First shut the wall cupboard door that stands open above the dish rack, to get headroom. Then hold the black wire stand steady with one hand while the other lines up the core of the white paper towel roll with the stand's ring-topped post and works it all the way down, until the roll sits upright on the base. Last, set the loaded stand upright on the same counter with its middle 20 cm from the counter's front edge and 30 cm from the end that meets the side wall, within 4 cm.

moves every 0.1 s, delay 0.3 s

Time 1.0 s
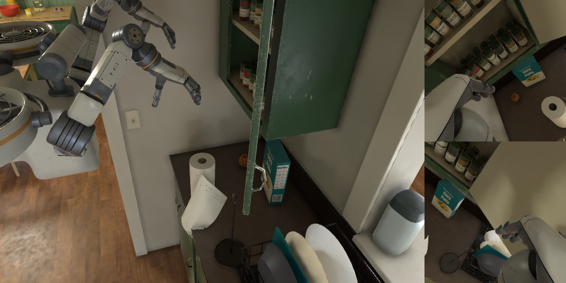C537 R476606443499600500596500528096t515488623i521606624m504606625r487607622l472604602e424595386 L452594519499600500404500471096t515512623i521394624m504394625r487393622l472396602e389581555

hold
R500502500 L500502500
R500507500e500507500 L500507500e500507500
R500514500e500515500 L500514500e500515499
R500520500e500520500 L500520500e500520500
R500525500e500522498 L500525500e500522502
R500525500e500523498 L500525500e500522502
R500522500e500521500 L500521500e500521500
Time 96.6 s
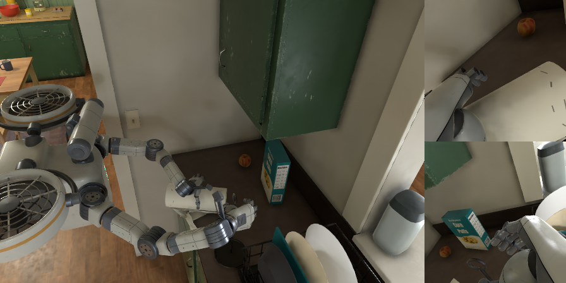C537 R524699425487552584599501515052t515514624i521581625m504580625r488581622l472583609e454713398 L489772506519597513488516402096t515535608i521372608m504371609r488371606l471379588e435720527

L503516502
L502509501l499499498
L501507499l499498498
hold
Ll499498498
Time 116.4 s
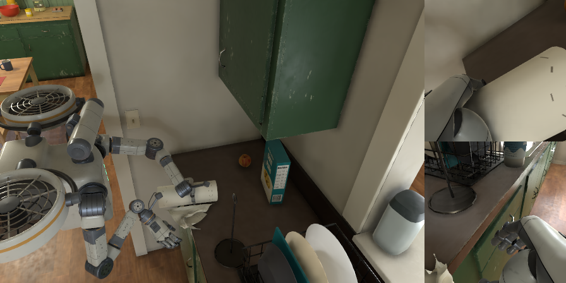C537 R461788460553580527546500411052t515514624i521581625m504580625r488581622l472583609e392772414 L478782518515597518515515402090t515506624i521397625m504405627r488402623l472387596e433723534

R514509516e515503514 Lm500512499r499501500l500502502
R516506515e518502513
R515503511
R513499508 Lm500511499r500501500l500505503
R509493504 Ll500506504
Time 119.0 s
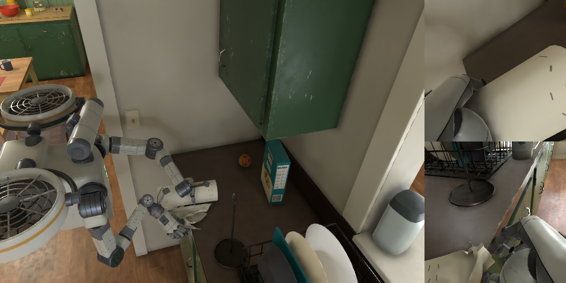C537 R471793474561574528542500409024t515526624i521563625m504567625r488562622l472566609e400773426 L478781518515597518515515402089t516506624i521397625m504406627r487405622l472397603e433722534

Rt500504500i500495500m500496500r500494500l501494500
Rt500505500i500494500m500496500r500494500l501494500
Rt500505500i500494500m500496500r500494499l500494500 Ll500498499
Rt500505500i500494499m500496500r500494499l500494500
Rt500505500i500494499m500496500l500495500
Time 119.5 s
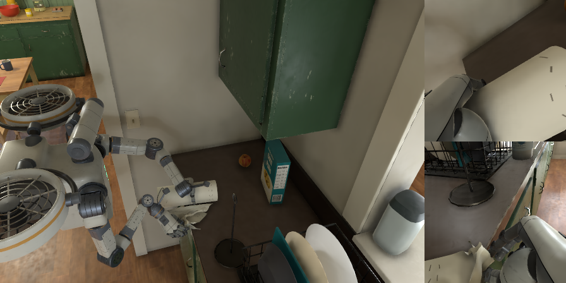C537 R471793474561574528542500409012t515531624i521556626m504561625r488554622l472557609e400773426 L478782518515597518515515402089t515506624i521397625m504405627r487405623l472398603e434723534

Rt500505500i500495499m500496500r500498500 Li500513503l500501501
Rt500505500m500496500
Rt500506500m500496500 Ll499503502
Rt500507500m500496500 Lt498480501l500505503
Rt500507499m500496500
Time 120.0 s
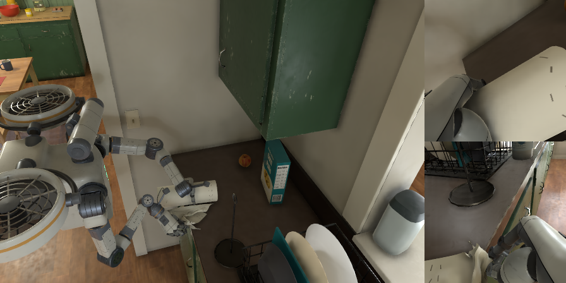C537 R471793474561574528542500409000t515538625i522549625m504554625r487547621l472549610e400773426 L478782518515597518515515402089t515506624i521397625m504406627r487405623l472395602e433723534

Rt501507499m500495500
Rt501505499m500499500 Ll500505502
Rt502516494i498491496m500497498
Rt504530487i498485493m500492495 Lt496479501l500503501
Rt505537482i497481490m501490494 Ll500496498
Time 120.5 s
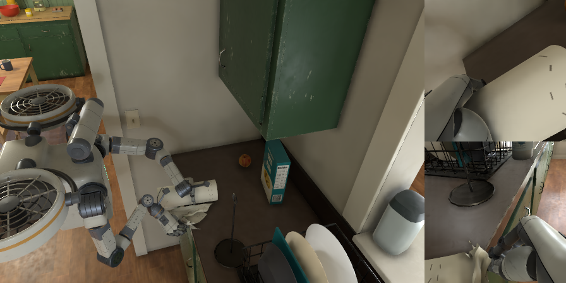C537 R471793474561574528542500409000t514542626i522549625m504550626r487547621l472549609e400773426 L478781518514597518515515402089t516506624i521397625m504406627r487405623l472399604e433722534

Rt507535483m501490495
hold
Ri497481491 Lt496479501l500502501
hold
hold
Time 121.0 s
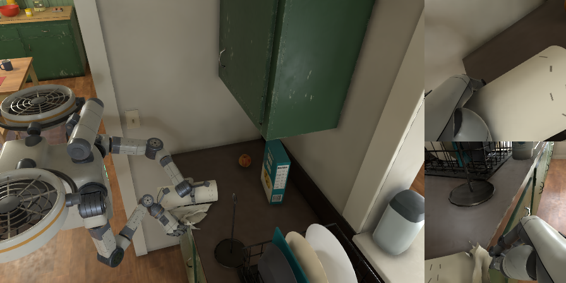C537 R471793474561574528542500409000t513547624i522548625m505552626r487547621l472549609e400773426 L478782518515597518515515402089t515506624i521397625m504406627r487405623l472396603e434722534

hold
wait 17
R498500499498497499500t507530484i497482491
R495501496497494497500t505516493i499493497m501498498r499508502l498507501
R492502494495491495500t503488501i501514502m499518502r499520502l497521502
R490502492493488493500t503469502i500527502m499526500r499532501l499529500
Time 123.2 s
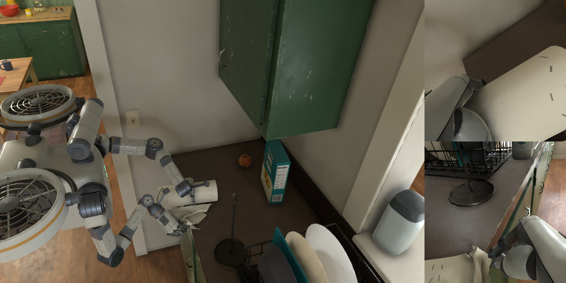C537 R470793474561574528543499410000t512548624i522548625m503552626r487547621l472549609e400773425 L478782518515597517515515402089t515506624i521397625m504406627r487405623l472398603e434723534

R489502492492487492500t503467501i500530501m500521499r500521499l502524499e498493467
R488502492493487493500t501474500i499521499m501511498r502510498e500492468
R489502492493487493500m501506499r501506499l502506499
R490501493493486493500i499503499
R494500496492486493500r500504500
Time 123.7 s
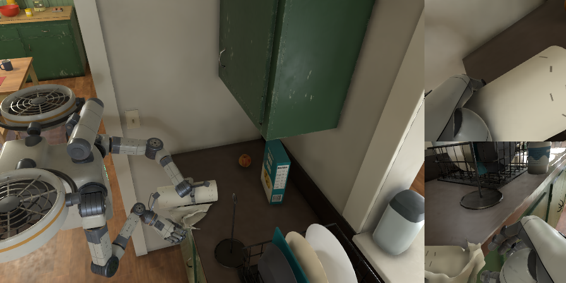C537 R465794470563571533560483422044t515518625i522577626m503577626r487576622l472580610e399770411 L478782518515597518515515402089t515506624i521397625m504406627r487405623l472398603e433723534

R496499498492487493500
R498498499493487492500
R498498499493487492500
R497498499493487493500
R497498499492487493500 Ll499502501
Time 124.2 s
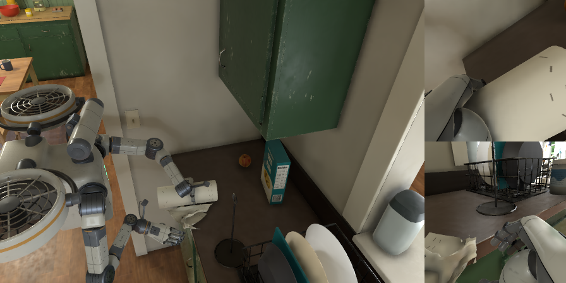C537 R462794468563567540574464443053t515513624i521580626m504581626r488581622l473582609e400765398 L478782518515597517515515402089t515506624i521397625m504406627r487405623l472398603e434723534

R498498499492487493500
R498498499493486492500
R498498499493486492500
R498498499493487493500
R497498499492487493500e512485487
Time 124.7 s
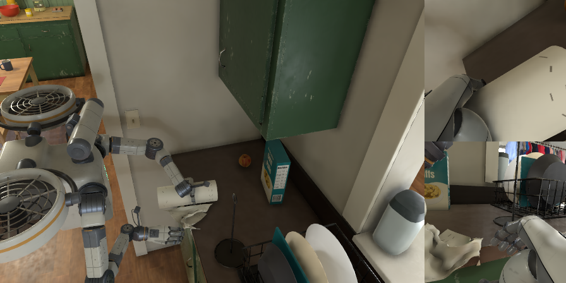C537 R460793468561565545579449466053t515513625i521580626m504581626r488581622l473582609e403760391 L478782518515597518515515402089t515506624i521397625m504406627r487405623l472399604e434723534

R497498499492487493500
R498498499493487493500 Ll501500500
R497498499493487493500
R497498499493487493500
R498498499493487492500 Ll499502501
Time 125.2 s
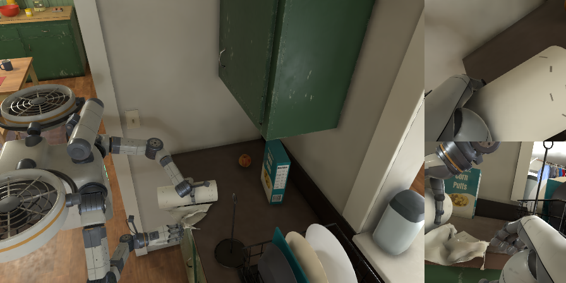C537 R459792467557564551577436494053t515513625i521580626m504581626r488581622l473582609e408752383 L478782518515597518515515402089t515506624i521397625m504406627r487405623l472399604e434723534

R498498499493487493500
R498498499493488494500
R498498500495491495500
R498499500497493496500
R499500500498496498500
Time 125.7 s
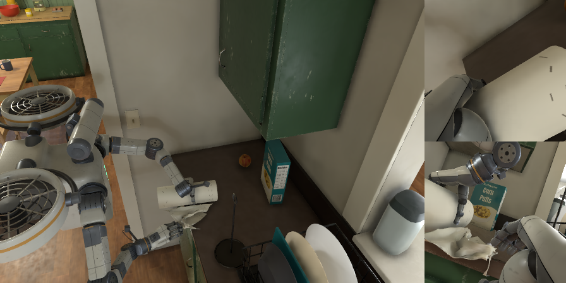C537 R457791467552564556566428521053t515513624i521580626m504581626r488581622l473582609e412744378 L478782518515597518515515402089t515506624i521397625m504406627r487405623l472399604e434723534

hold
hold
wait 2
R501501502502501497500
R502503504503503493500
R503505507504504489500 Ll501500500
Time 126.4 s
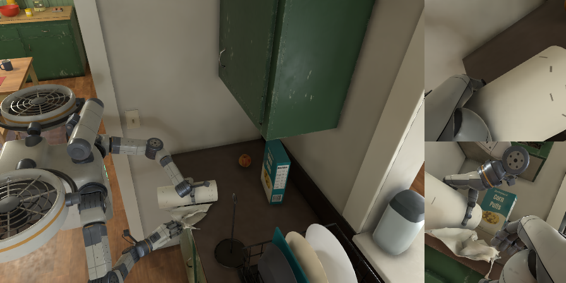C537 R456791467550564558560426530053t515513625i521580626m504581626r488581622l473582609e414741376 L478782518515597518515515402089t515506624i521397625m504406627r487405623l472399604e434723534

R503506508505504486500
R504506509506505485500
R503506510506505485500 Ll500502501
R503506509506505486500
R503506508505504488500
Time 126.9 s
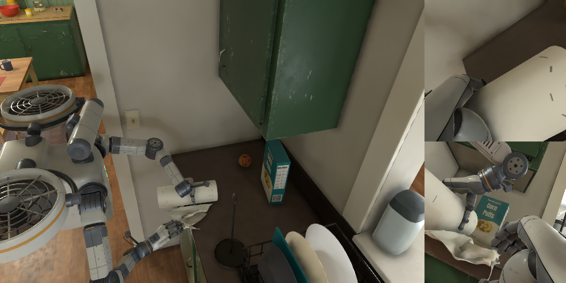C537 R458792470564550559547414521053t515513625i521580626m504581626r488581622l473582609e411752384 L478782518515597518515515402089t515506624i521397625m504406627r487405623l472398603e434723534

R506505508503503492500
R509503509501501496500
R511501509
R512501509500500500500
R512502509
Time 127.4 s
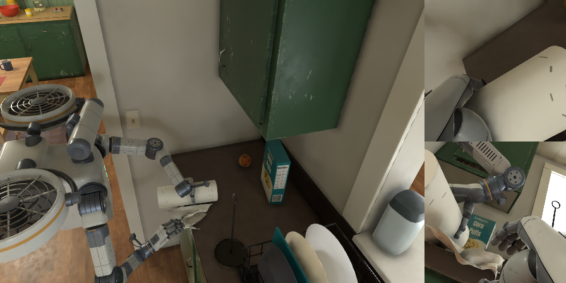C537 R461794475576530557529405510053t515513625i521580626m504581626r488581622l473582609e411761395 L478782518515597518515515402089t515506624i521397625m504406627r487405623l472399604e434723534

R510502508
R507501505
hold
hold
hold
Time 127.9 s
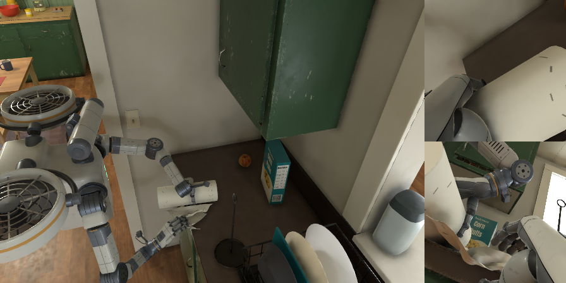C537 R467795479577529557528405510053t515513625i521580626m504581626r488581622l473582609e413763399 L478782518515597518515515402089t515506624i521397625m504406627r487405623l472399604e434723534

R499500499t500506500i500495500m500494500r500495500l500496500
R498500499
Ri500495500m500494500r500495500
Rt500504500i500495500m500494500r500494500l500496500
Rt500504500i500495500m500494500r500494500
Rt500504500i500494500m500494500r500494500l500496500
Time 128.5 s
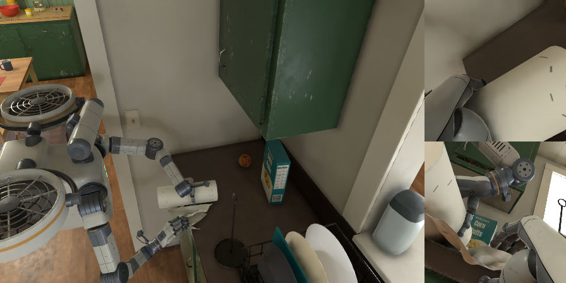C537 R467795479577529557528405511043t515518625i521576626m504575626r488576622l473579609e413763399 L478782518515597518515515402089t515506624i521397625m504406627r487405623l472399604e434723534

Rt500505500i500494500m500494500r500494500l500496500
Rt500505500i500494500m500494500r500494500l500496500
Rt500505500i500494500m500494500r500494500l500496500
Rt500505500i500494500m500494500r500494500l500496500
Rt500505500i500494500m500494500r500494500l500495500
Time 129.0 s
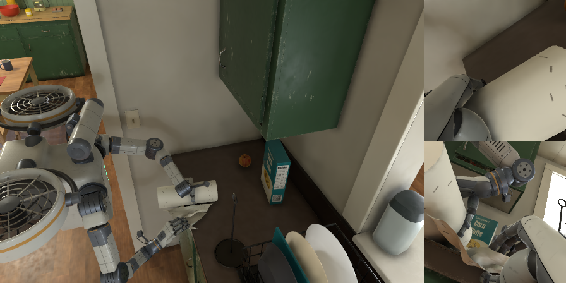C537 R467795479577529557528405511027t515524625i521567626m504565626r488567622l472573609e413763399 L478782518515597518515515402089t515506624i521397625m504406627r487405623l472399604e434723534

Rt500505500i500494500m500494500r500494500l500495500
Rt500505500i500494500m500494500r500494500l500494500
Rt500505500i500494500m500494500r500494500l500494500
Rt500506500i500494500m500494500r500494499l500494500
Rt500506499i500493499m500494499r500494499l500494500 Lt497479501l499501501
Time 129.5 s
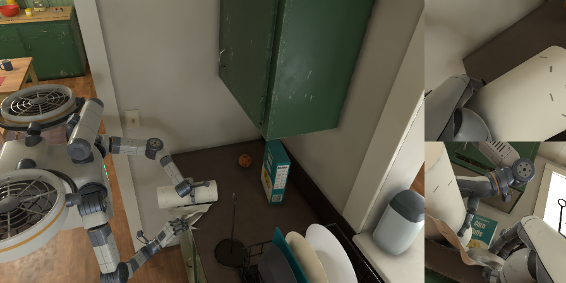C537 R467795479577529557528405511011t515532625i521558626m504556626r488557622l472565610e413763399 L478782518515597518515515402089t515506624i521397625m504406627r487405623l472399604e434723534

Rt500506500i500493499m500494500r500494500l500494500
Rt500506500i500494499r500495500l500494500
Rl500494500 Ll500507504
Rt500508499m500498499l501494500 Ll501508504
Rt501517494i499492497m501495497l501495499
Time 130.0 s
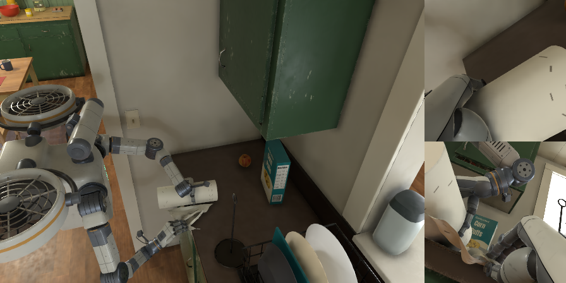C537 R467795479577529557528405511000t515537626i522551626m504548627r488548622l472556610e413763399 L478781518514597518515515402089t515506624i521397625m504406627r487405623l471397603e434723534

Rt503529488i498485494m501492495
Rt504538481i497480491m501490494 Ll501507503
hold
hold
Lt494479501l501504502
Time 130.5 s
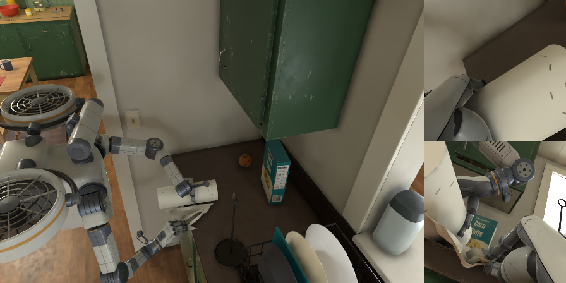C537 R467795479577529557528405511000t515537626i521550626m504547626r488547621l473549609e413763399 L478781518514597518515516402089t517506624i521398625m504406627r487406623l471400605e434723534

hold
hold
Ll502507503
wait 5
Lt493478501i501512503l501505502
hold
hold
Ll501500500
hold
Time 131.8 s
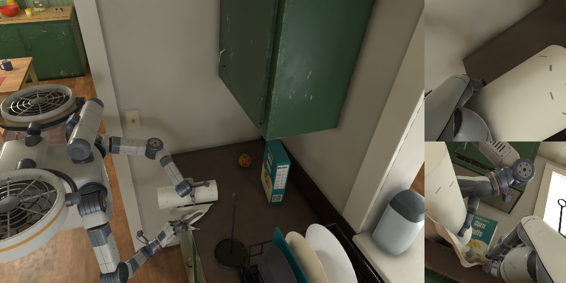C537 R467795479577529557528405511000t517538626i522551626m508548626r488547621l473549609e413763399 L478781518514597518515515402090t516506624i521397625m504406627r487406623l472401605e434723534

hold
Lr501503500l500506503
hold
hold
Ll501507503
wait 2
Ll500501501
Ll500499500
hold
Lr500503501l501506503
Ll501509504
hold
Lt495478501r500502500l500506503
Ll500503502
hold
Ll501507503
hold
Ll501508504
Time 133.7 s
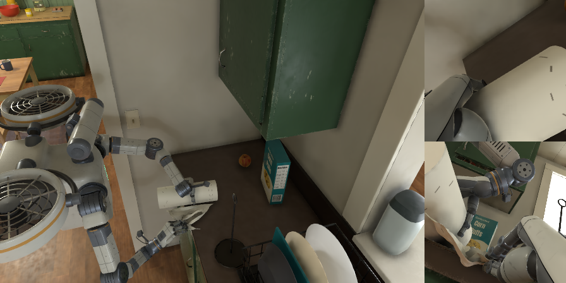C537 R467795479577529557528405511000t517538626i522551626m508548626r488547621l473549609e413763399 L478781518514597518515515402090t515506624i521397625m504406627r487406623l472399604e434723534

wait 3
Ll500505502
hold
hold
Ll500499499
hold
R500501498499499501500 L500500498
R500502496498498503500 L502499493500499500500l499499500
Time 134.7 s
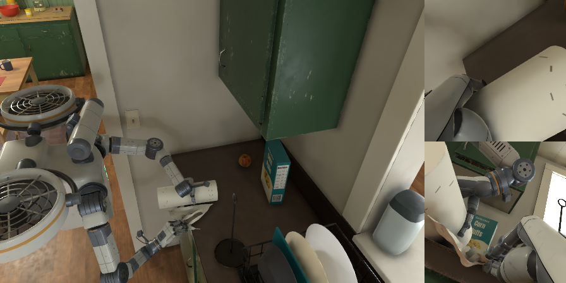C537 R467795479577529557528405511000t517538626i522551626m508548626r488547621l473549609e413763399 L478781518514597518515515402090t515506624i521397625m504406627r487405623l473401605e434723534

R499503495496496505500 L503499489
R498505493493494507500 L503500487500498500500l499501501
R499505491492493509500 L503500488l500506503
R499506491492493509500 L504500488500499500500t497479501l500508504
R499506492492493509500 L503500490500499500500
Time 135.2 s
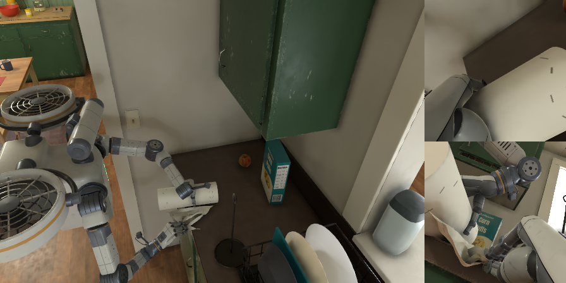C537 R467797477571538559534408518000t517538626i522551626m508548626r488547622l473549609e414759394 L479781514514597518517515403090t514506623i521397625m504406627r487405623l472397603e434723529

R499506492492493509500 Ll500502501
R500505493493494507500 Ll500505502
R499504494494495506500
R499503496496497504500 Lt497479501l500501501
R499502498 Ll499499500
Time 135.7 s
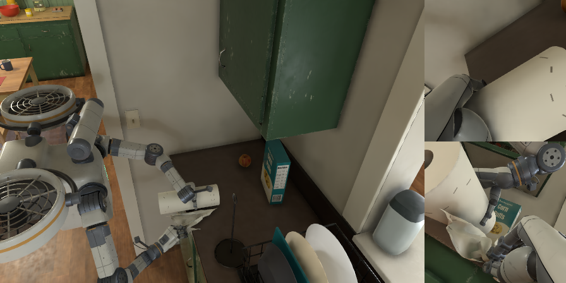C537 R466801473557556560545417535000t517538626i522551626m508548626r488547622l473549609e417752386 L480781510514597518518516403090t515506624i521397625m504406627r487405623l472399604e435723524

hold
Ll500504502
Lt498479502l500508504
R498501499
R497501498 L501500499
R495502497 L501500498l501507503
R494502497 L501500498
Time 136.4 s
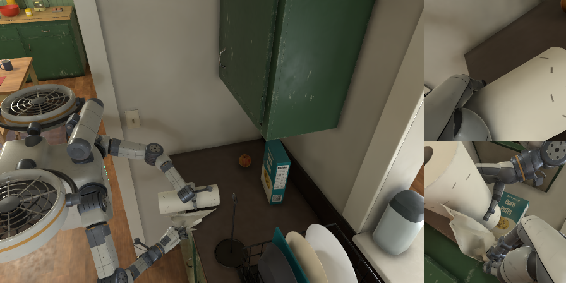C537 R465802471552561559547421540000t517538626i522551626m508549626r488547622l473549609e418748384 L480781510514597518518516403090t515507623i521397625m504406627r487405623l472399604e435723524

R493502497 L501500498
R492503497 L501500498i500512503l500504502
R491503497 L501500498l499500500
R491504496 L501500498m501510499l499503502
R490504496 Ll500508504
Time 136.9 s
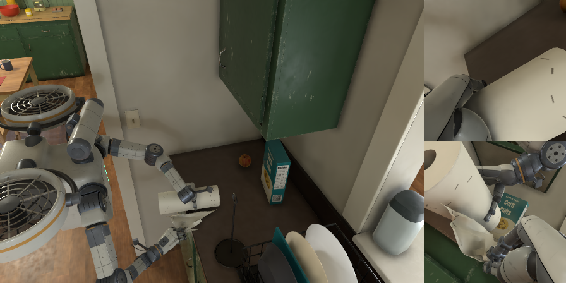C537 R464801470553561559547421539000t517538626i522551626m508549627r488547622l473549609e417748383 L480781509514597518518516403090t514507623i521398625m504407627r487406623l472400605e435723523

R489505496 L500500499
R488505497 L500500498
R487505496 L501500498
R486506496 L501500499t500477502
R486506496 L501500499
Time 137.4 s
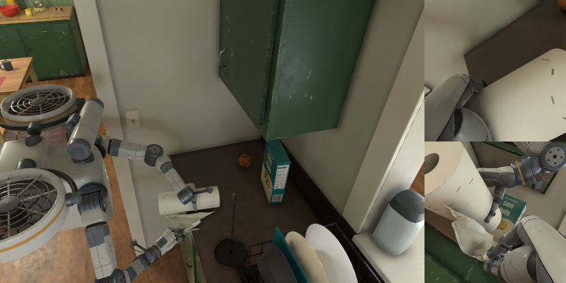C537 R462801469554560559546420539000t517540625i521553626m509552628r488547622l473549609e417748382 L480781508514597518517516403091t513508623i521397625m504407627r487406623l472400605e435723523

R485507496t503533483i497476489 L501500499
R483507495 L501500499
R483507495 L501500499t501478502m500509500
R482507495 L501500499
R481507495 L501500499
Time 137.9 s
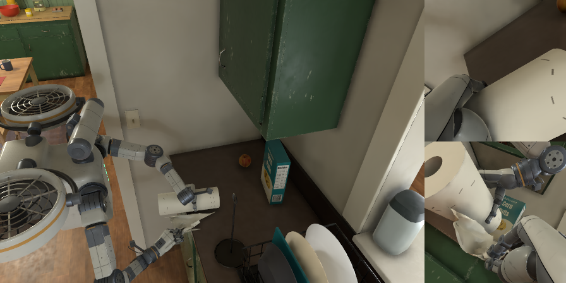C537 R461801468554560559546420538000t516544624i522556627m510557630r488547622l473549609e416747382 L480781507514597518517516403090t513508623i521397625m504407627r487406623l472400605e435723521

R500500500500500500500m494478489 L500499500500500500500
L500499501500499499500
hold
L501500501
hold
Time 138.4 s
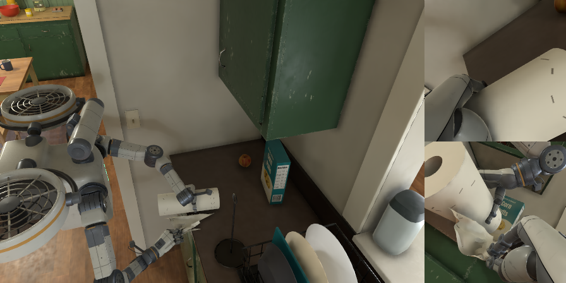C537 R461801467555559559546420538000t515546624i522557628m509557630r488547622l473549609e416747382 L480781506514597518515516402090t515508623i521397625m504407627r487406623l472401605e435724521

hold
R500496503498499503500 L504500504499497499500
R504490507496498505500 L506500507
R506487510495498505500 L508500510
R507487512495499504500 L509500511500499499500
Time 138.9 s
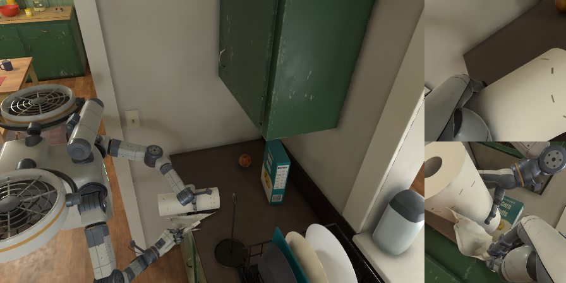C537 R462800468554561559547421539000t515546624i522557628m508557630r488547622l473549609e416747381 L481781506514597518516515403090t515508623i521397625m504407627r487406623l472401605e435724521

R507487514 L509500512
R506488515 L509500512
R506489516 L509500512500500499500
R506490516500500500500 L509500513
R508491516 L510500513
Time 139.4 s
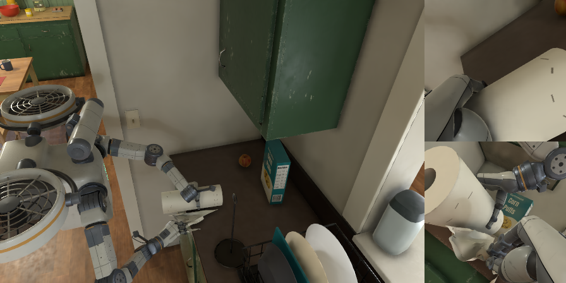C537 R465794474549567556551426545000t515546624i523557627m507555629r488547622l473549609e418745381 L485781511514598517517515403090t515508623i521397625m504407627r487406623l472401605e435723523

R510493516 L510500513501500499500
R511496516 L510500513
R513498515 L510500512i500512503m501509499l502506502
R513499514500500500500 L509500512500500499500
R511498513 L508500510t498477502l501504502
